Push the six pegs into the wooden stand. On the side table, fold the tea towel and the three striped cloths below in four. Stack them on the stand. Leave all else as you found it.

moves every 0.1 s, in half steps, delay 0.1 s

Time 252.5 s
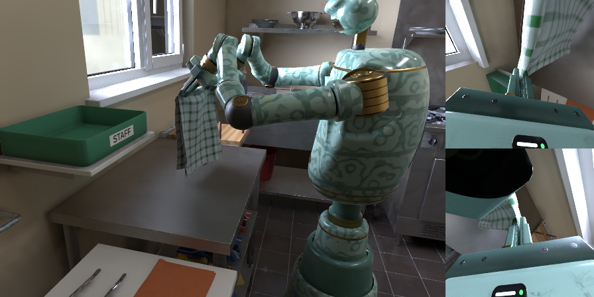C520 R487552567434573517439434545004e554546613 L465553531434573518560566455005e515550460

R433502518521480509500e495530479 L470502505520482505500e507524513
R430504519520482508500e494526478 L466504506519484507500e504516510
R434506517519486507500 L463508506517486505500
R442508514516488507500 L465508508514488505500
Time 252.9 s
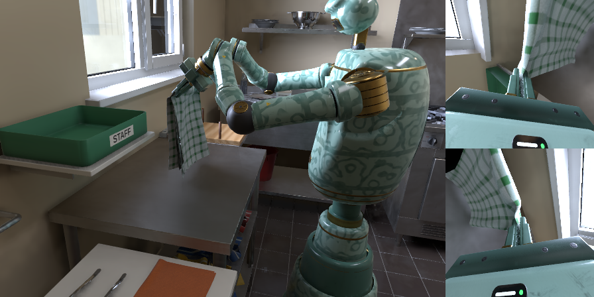C520 R472553571429568518437427526004e553552609 L458554532428567519562574474005e516554462

R455506509511490505500 L473506508510490504500
R469502506507492504500 L483504506509494503500
R484500502 L492500503
L499500499
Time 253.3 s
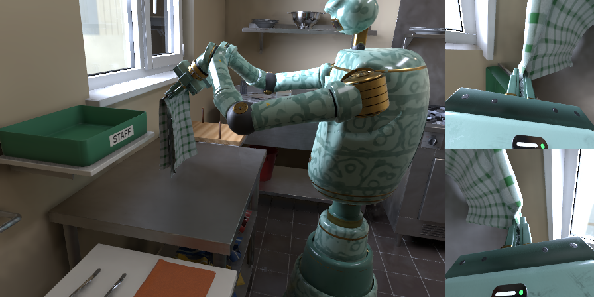C520 R463555574426565519437424516004e552551607 L453556534426565519562576484005e516555464

hold
hold
hold
hold
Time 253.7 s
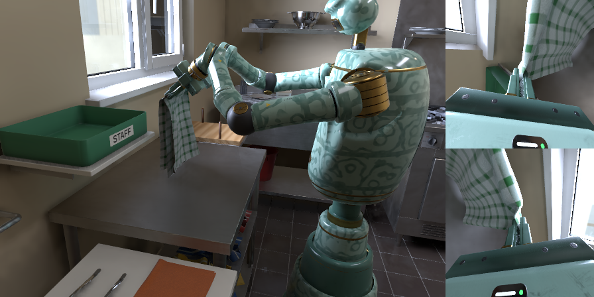C520 R463555574426564519438423516004e552551607 L453556533426564519562577484005e516555464

hold
R504496498
hold
R501498499
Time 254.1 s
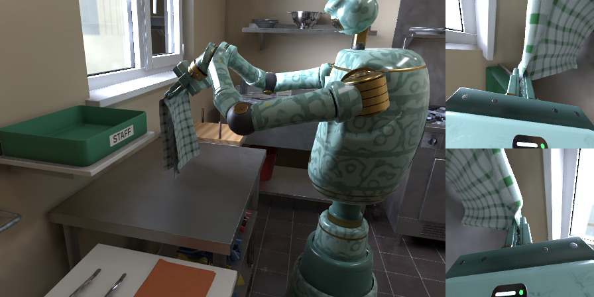C520 R463555573426564519438423516004e552551607 L453556533426564519562577484005e516555464

hold
hold
hold
hold
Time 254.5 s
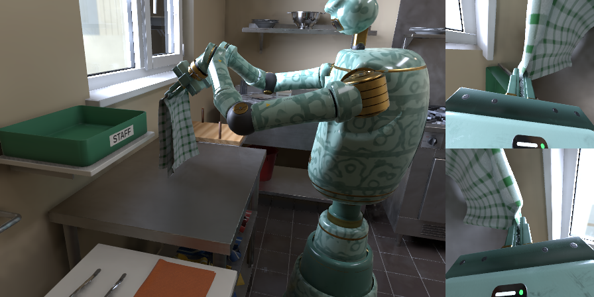C520 R463555573426564519438423516004e552551607 L453556533426564519562577484005e516555464

hold
hold
hold
hold
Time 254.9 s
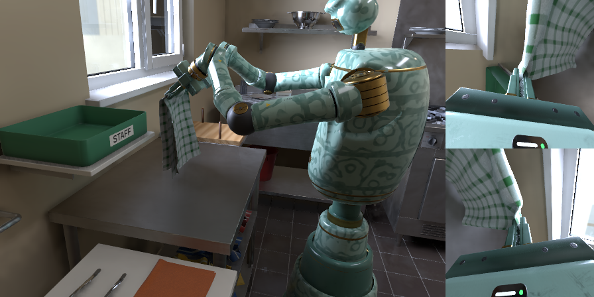C520 R463555573426564519438423516004e552551607 L453556533426564519562577484005e516555464

hold
hold
hold
hold
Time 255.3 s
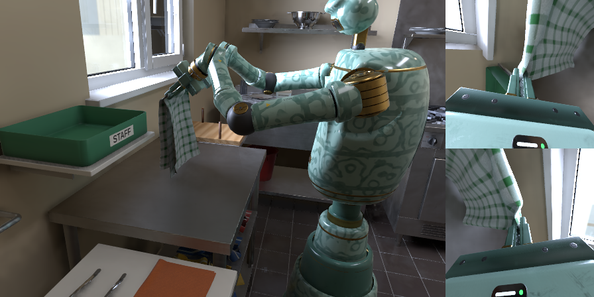C520 R463555573426564519438423516004e552551607 L453556533426564519562577484005e516555464

hold
hold
hold
hold
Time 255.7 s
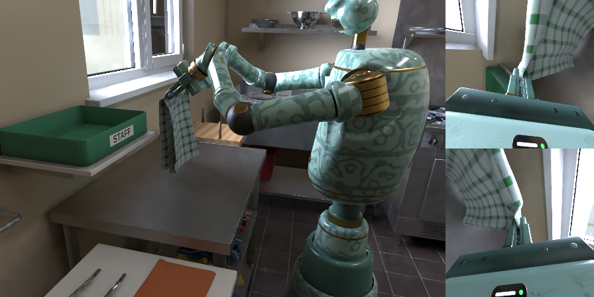C520 R463555573426564519438423516004e552551607 L453556533426564519562577484005e516555464

hold
hold
hold
hold
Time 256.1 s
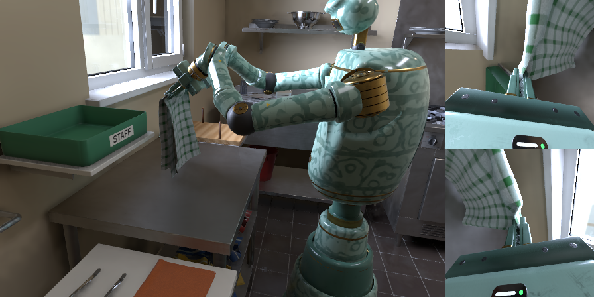C520 R463555573426564519438423516004e552551607 L453556533426564519562577484005e516555464

hold
hold
hold
hold
R500498500 L500498500
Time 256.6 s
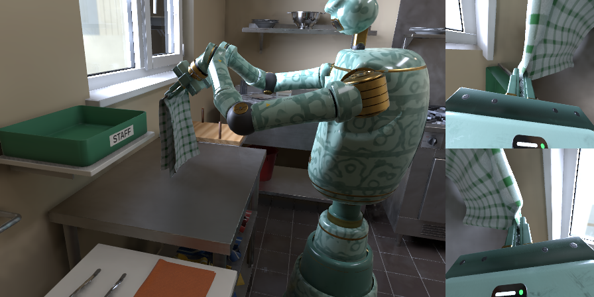C520 R463555573426564519438423516004e552551607 L453556533426564519562577484005e516555464

R496498502 L496498502 B498500500
R493498502 L493498502 B496500500
R492498503 L490496502 B494500500
R487498505 L487496505 B491500500
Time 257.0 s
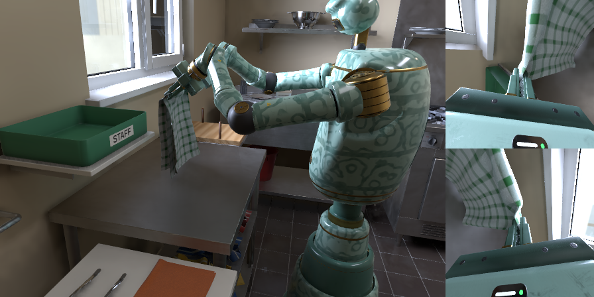C520 R463555573426565518438424516004e552551606 L452556533426564519562576484005e517555464

R482498505 L485498505 B489500500
R480496503 L482498505 B489500500
R479496505 L478498506 B488500500
R475500506 L473498508 B486500500
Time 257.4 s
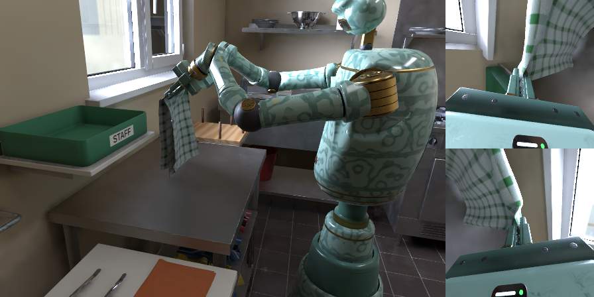C520 R463555573426565519438424516004e555550603 L452556533426564519562576483005e521553465

R473498508 L475496506 B485500500
R475496506 L475496506501500501500 B484500500
R473498505 L472498506 B484500500
R472498506 L472498506 B484500500
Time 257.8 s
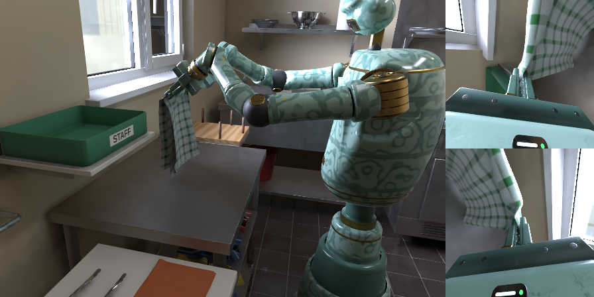C520 R463555573426565519437424516004e560547598 L452556534426564519562576484005e527550466

R470498508 L472498506 B484500500
R475498506 L475498506 B485500500
R478496506 L476496505 B486500500
R476498505 L478498506 B487500500
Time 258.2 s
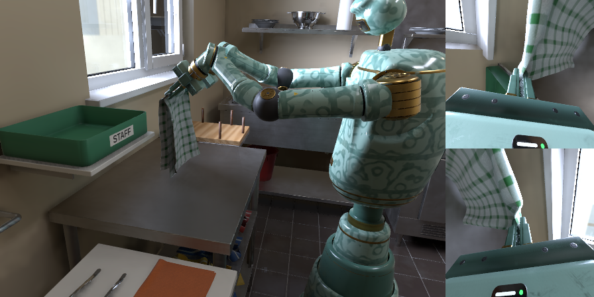C520 R463555573426565519437424516004e565544593 L453556533426564519562577484005e533546468

R479498505 L479498505 B488500500
R483498503 L482498505 B490500500
R487498505 L487498505 B492500500
R489498503 L490496502 B494500500
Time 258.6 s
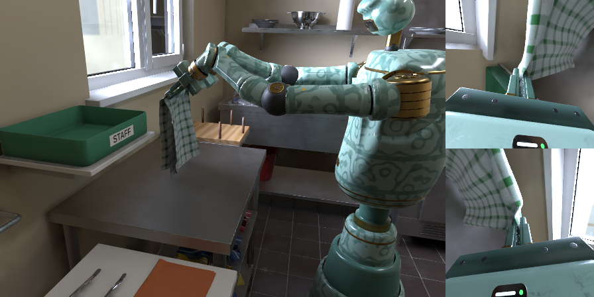C520 R463555573426565519438424516004e568542588 L453556533426564519562577483005e539543471

R493498502 L493498502 B496500500
R497498500 B498500500
hold
hold
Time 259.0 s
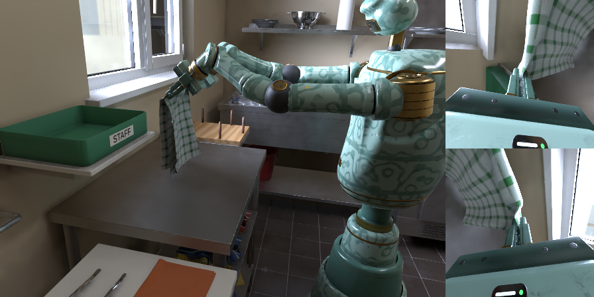C520 R463555573426564519438424516004e570540586 L453556533426564519562577483005e541541472

hold
hold
hold
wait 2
R503510500 L503510500
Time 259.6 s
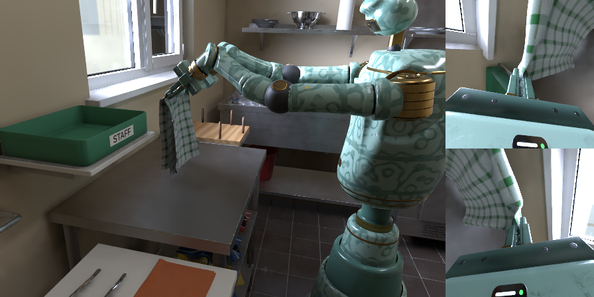C520 R463555573426564519438424516004e570540586 L453556533426564519562577483005e541541472

R504522498 L504522498
R507534498 L507534496
R511542500 L510540496
R516544498501500501500 L514544494501498501500
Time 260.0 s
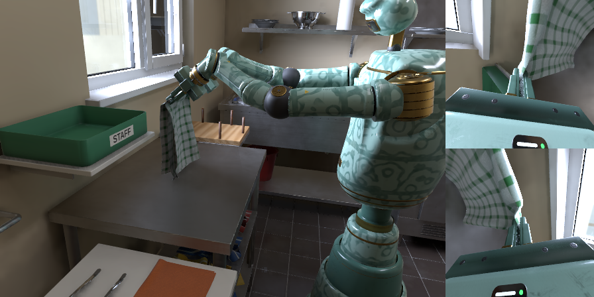C520 R464561573426564519438423516004e570544587 L454562533426564519562577483005e541545471

R518544495502500504500 L518542495
R522540494 L522540494500500503500
R528538494500500503500 L527540492502500504500
R530538492502500504500 L528538494502500504500
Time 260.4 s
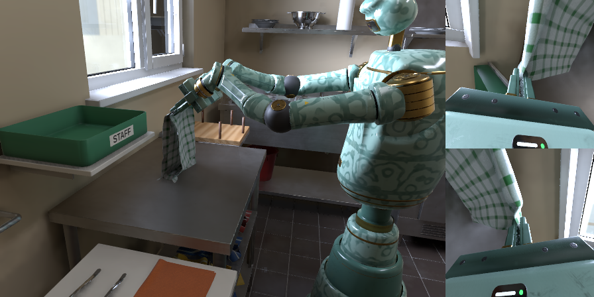C520 R468569572424563519439422516004e573552591 L457570532425563519561578484005e541553466

R528538494502500504500 L530536492502500504500
R530536492502500504500 L530536492
R532534492 L530536492500500503500
R532534492502500504500 L532534492500500506500
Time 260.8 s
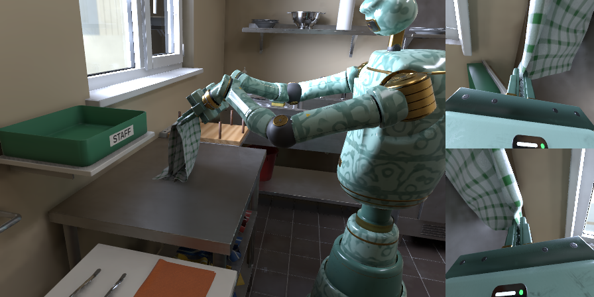C520 R475578570422560520442420515004e577560596 L464579530423560520559580485005e543562460

R532534492502500504500 L532534492
R532534492502500504500 L532534492502500504500
R532532492502500504500 L532532492502500504500
R534530491502500504500 L534532491502500504500
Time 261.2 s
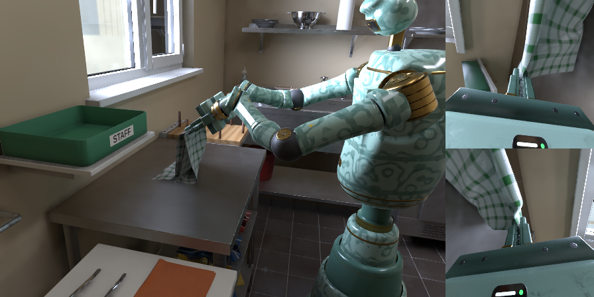C520 R482586569421557520445418514004e582567599 L471587528421557521556582486005e546570454

R535530492502500504500e522522515 L534532491502500504500
R535532492 L535532492500500503500
R535532492502500504500 L535532492500500503500
R535532489 L535532492500500506500e515522478
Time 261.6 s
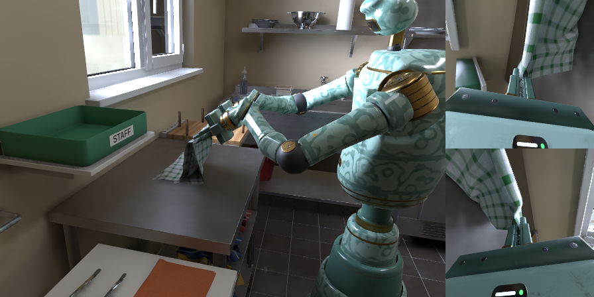C520 R489593567419555521447416514004e587573602 L479594526419555521553583487005e549576450

R537530491502500504500 L535530489
R535530492502500504500 L535530489502500504500
R535530492502500504500 L537532491502500504500
R535530492502500504500 L535530492502498504500
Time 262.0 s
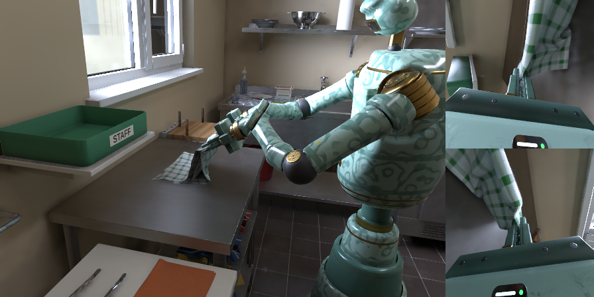C520 R497600565417552521449415513004e592578604 L486601524417552522550585487005e553582445

R537530491502500504500 L535530492502500504500
R535530489502500507500 L535530492500500506500
R534530491502500507500 L534530491502500507500
R534530494502500507500 L534530491502500507500
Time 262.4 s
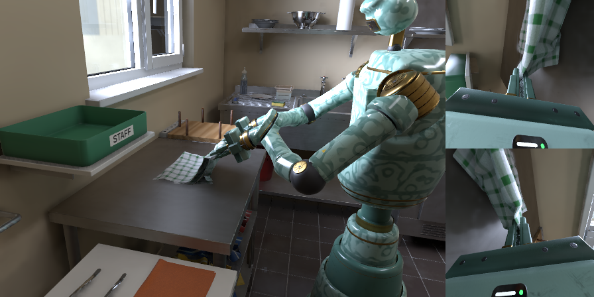C520 R504607563415549521453413512004e598584605 L494607523415549522547587488005e558587441

R535530492503500508500 L535530492502500507500
R534530491503500508500e523518502 L535530492502500510500
R535530489503500508500e523516502 L534530491502500510500
R535528492502500510500e524518501 L534530491503498508500
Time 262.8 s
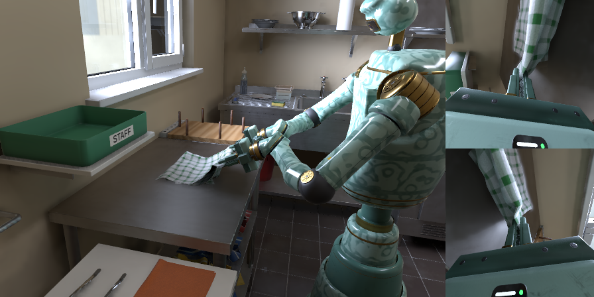C520 R512613561413543522458410510004e603589606 L501614521413543523542590489005e563592438

R535528492502500510500 L537530491502500507500
R537528491502500507500 L537528491502500507500
R537528491503500508500 L535528492503500508500e520512488
R537528491503500508500 L537530491503500508500
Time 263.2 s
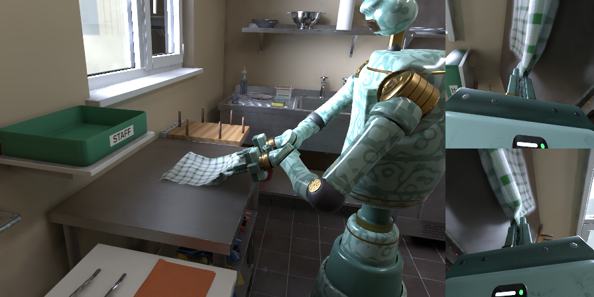C520 R519620559410538523464407509004e609593606 L509621519410538523537593491005e569596435

R537528491503500508500 L537528491500500508500
R538526489502500510500 L537526491502500510500
R538524492502500510500 L537526491502500510500
R538524492502500510500 L538524489502500510500
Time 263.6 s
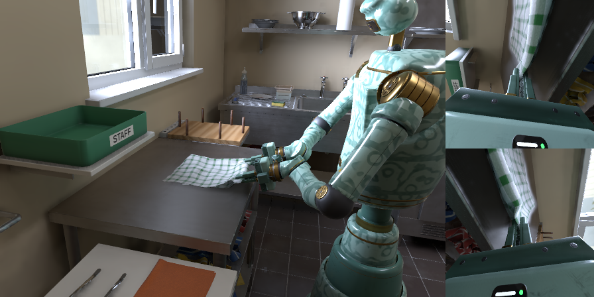C520 R526625557408532523469405508004e615597605 L516626517408532524531595492005e574599432

R539524491503502511500 L539524491503498511500
R535520492504502510500e518512493 L537520491503498511500
R532518492503500508500 L532516492503500508500
R525512494502500507500 L522512494502500507500
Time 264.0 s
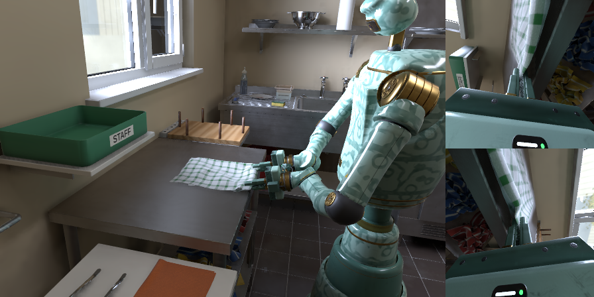C520 R534630555406525524476403506004e621600603 L524631515406524524523597494005e580602431

R518508495500500506500 L517510497
R508504497500500503500 L510504498
L504502498501500501500
hold
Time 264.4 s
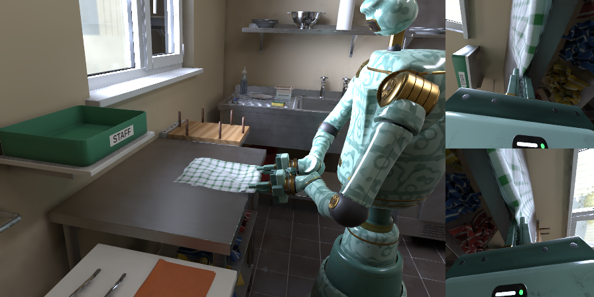C520 R538632554405521524480402505004e623601602 L528633514405521524520598495005e583604431

hold
L500498500
R503500500500500500512 L501498499500500500511
R507500498500500503500 L507498498
R514500497502500504530 L514500497500500503532e500500497
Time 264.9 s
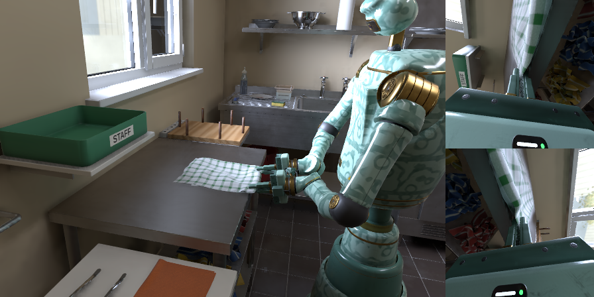C520 R538632554405521524480402505012e623601602 L528633514405520524520598495010e583604430

R518504495503500506500 L521510495500500506500
R521508495502500507511 L534534491500502500517
R524508492502500507500 L541538489498502496500
R497498500500500500506 L500500500500500500500
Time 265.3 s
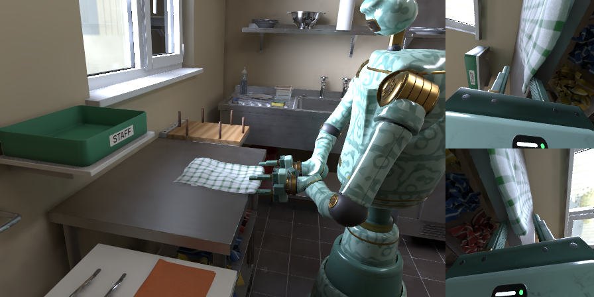C520 R542633553404517524484401504053e626602602 L528629514403510524510600498046e583604431

hold
hold
hold
L501506499
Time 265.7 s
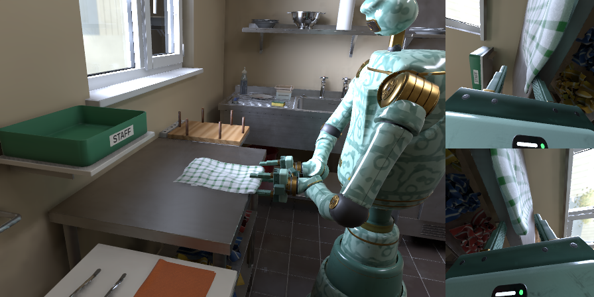C520 R542633553404517524484401504059e626603602 L529628514403507524507600498052e583604431

L501506499500500497492
L501504499500500497500
L500498500
hold
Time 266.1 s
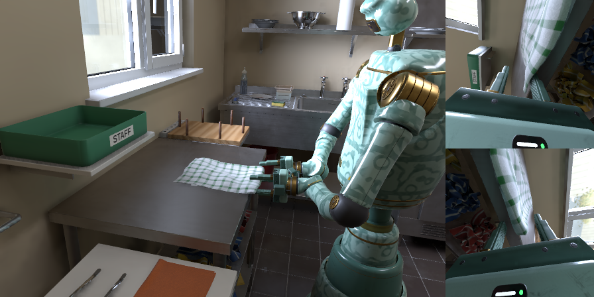C520 R542633553404517524484401504059e626603602 L529629513403509524509600498044e583604430

hold
hold
R508500497 L508498497500500500507
R517502497 L518496495500500500508
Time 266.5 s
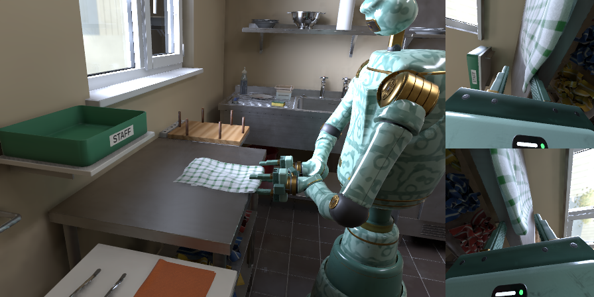C520 R542633553404517524484401504059e626603602 L529628513403509524509600498044e583604430

R525504494 L528496494
R530504492 L535498492500500500503
R530504492500500503500 L537506491
R528504494503500506500 L532514492499500499500
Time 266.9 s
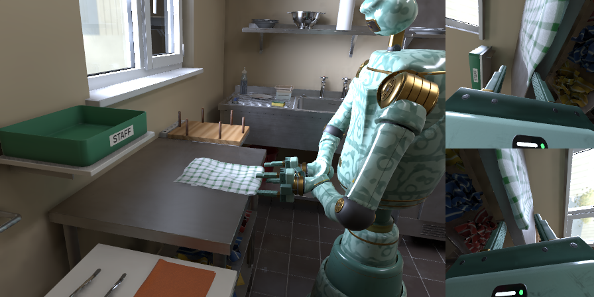C520 R547634552404517524484401504059e629604601 L535628512403510524510600498055e586605429

R524506495503500506500 L530520492e511502497
R518506495 L525526494499500499504
R514504497500500503500 L521528495
R510504498502502504500 L515526495
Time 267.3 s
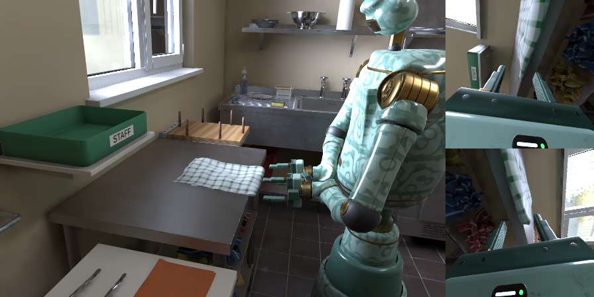C520 R552635551404513524487401503059e632605600 L541633510404511524511599497059e589606428

R506502500 L510520498501502499500
R504502498500500503500 L507514498
L504508498
hold
